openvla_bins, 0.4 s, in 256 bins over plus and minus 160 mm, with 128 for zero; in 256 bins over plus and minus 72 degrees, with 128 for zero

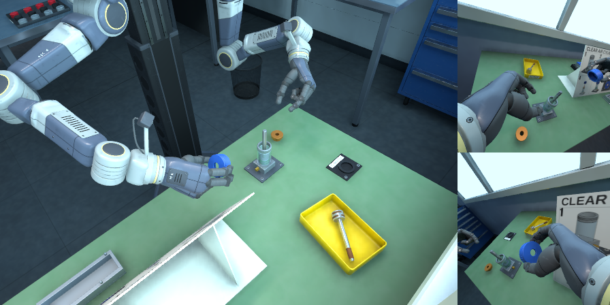R -26 31 727, 54 -11 83, 79 41 -46, 46, tips 15 15 124, 24 76 125, 7 77 125, -10 43 56, -22 42 51. L 165 -141 899, -55 83 13, -66 -52 55, 19, tips 15 -23 125, 16 -71 126, 6 -44 76, -10 -40 66, -22 -39 59. Base. Camera 751, -7 -68 -73

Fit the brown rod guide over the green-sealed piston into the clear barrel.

128 128 128 128 128 128 84 128 128 128 128 128 128 128 128 128 128 128 128 128 128 128 128 128 128 128 128 128 255 128 149 126 134 107 126 129 83 158 128 128 128 128 128 128 128 128 128
